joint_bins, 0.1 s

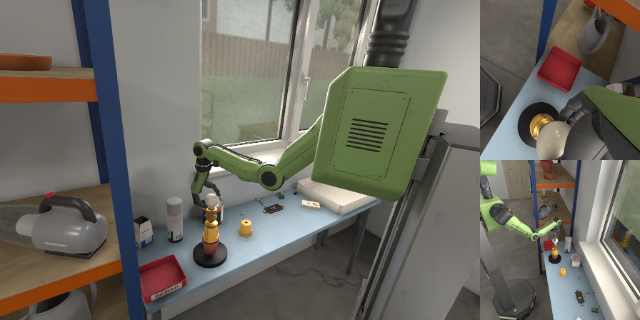R joints 33 -2 69 -102 -54, 532 -162 293, -34 -47 -82, 46 67 -58, 52, tips 17 12 125, 22 79 126, 4 79 125, -12 75 122. Torso joints 937. Base. Camera 55 555 812, 42 -83 -36, -88 -47 7

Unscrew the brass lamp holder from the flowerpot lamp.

123 127 137 125 87 100 128 128 128 128 128 128 128 128 128 128 128 128 128 128 128 128
